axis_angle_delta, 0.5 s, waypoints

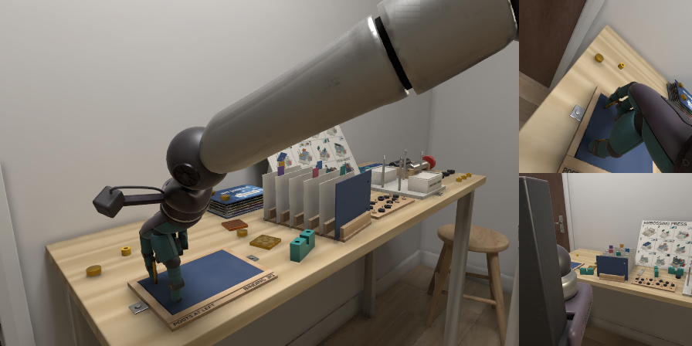R 656 224 27, 0 -1 -100, 91 -42 0, 47, tips 15 4 124, 15 88 125, 6 44 66, -10 42 58, -22 41 53. Base. Camera 311 583 298, 42 -88 -21, -90 -43 -3

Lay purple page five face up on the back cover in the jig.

position: 0.0 0.0 0.0; rotation: -0.50 -0.60 -0.62 0.1; gripper: 6.7; thumb: 0.0 -1.4 -0.1; index: 0.0 1.5 -0.1; middle: 0.0 0.0 0.7; ring: 0.0 -0.1 0.5; little: 0.0 0.0 0.3
